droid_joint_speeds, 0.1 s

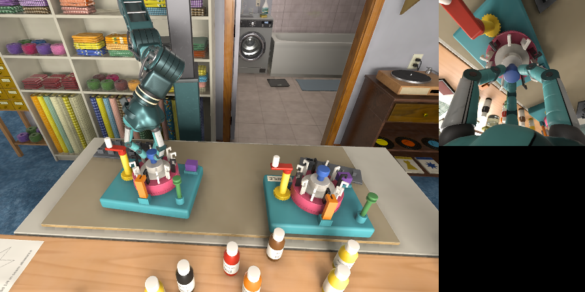R joints -109 57 43 -41 -102 -92, -32 556 154, 0 0 -100, -98 -21 0, 25, tips 0 -21 152, 18 11 152, -18 10 152. Torso joints 754. Base. Camera -168 1089 559, -8 -80 -59, -100 10 0

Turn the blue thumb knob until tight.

[0.00, 0.00, -0.03, 0.00, 0.07, -0.05, 0.92, 0.000, -0.046, 0.015, 0.045, 0.025, 0.020, -0.045, 0.025, 0.020, 0.000, 0.000, 0.000, 0.00]
